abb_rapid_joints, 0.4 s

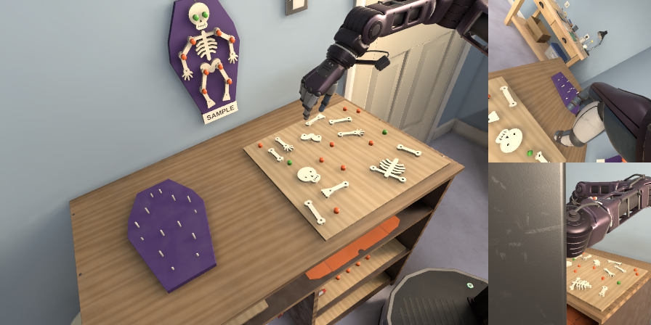R joints 127 63 -119 101 105 -47 -12, 537 -232 239, 21 -5 -98, 70 70 12, 25, tips 12 13 105, 13 66 105, 5 36 62, -8 34 55, -18 33 50. Torso joints 608. Base. Camera 588 342 640, 17 -70 -69, -99 -11 -13
MoveAbsJ [127.3,62.5,-118.7,101.2,105.2,-47.1,-12.4], vmax, fine, tool0;
g_MoveTo 25.3;
Set_thumb [12.4,13.0,104.6];
Set_index [13.1,65.7,105.3];
Set_middle [5.3,35.9,62.3];
Set_ring [-8.4,33.7,55.1];
Set_little [-17.6,33.1,49.7];
Set_torso [607.6];
Set_base [0.0,0.0,0.0];

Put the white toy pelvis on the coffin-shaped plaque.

MoveAbsJ [115.6,69.4,-112.9,81.2,126.2,-56.4,-67.9], vmax, fine, tool0;
g_MoveTo 26.5;
Set_thumb [12.3,12.3,104.5];
Set_index [13.1,66.6,105.3];
Set_middle [5.3,36.8,62.7];
Set_ring [-8.6,34.0,55.6];
Set_little [-17.3,33.2,49.7];
Set_base [0.0,-0.1,0.0];
